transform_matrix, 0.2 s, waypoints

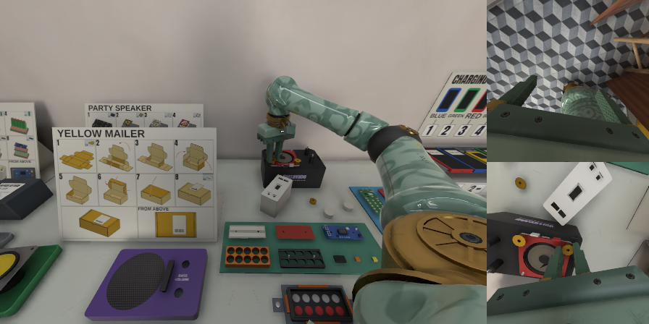R 484 -489 940, 0 1 -100, 32 95 1, 20. L 381 327 640, 0 -1 -100, 17 -99 1, 110. Base. Head -44 34. Camera 185 -61 1267, 60 -58 -56, -69 -72 0
right matrix: -0.947 0.321 0.004 0.484 0.321 0.947 0.010 -0.489 -0.001 0.010 -1.000 0.940; gripper: 0.020
left matrix: 0.985 0.171 -0.001 0.381 0.171 -0.985 -0.005 0.327 -0.002 0.005 -1.000 0.640; gripper: 0.110
base: 0.000 0.000 0.000
head: -0.766 0.593

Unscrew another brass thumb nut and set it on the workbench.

right matrix: -0.979 -0.205 0.013 0.485 -0.205 0.979 0.002 -0.490 -0.013 -0.001 -1.000 0.940; gripper: 0.014
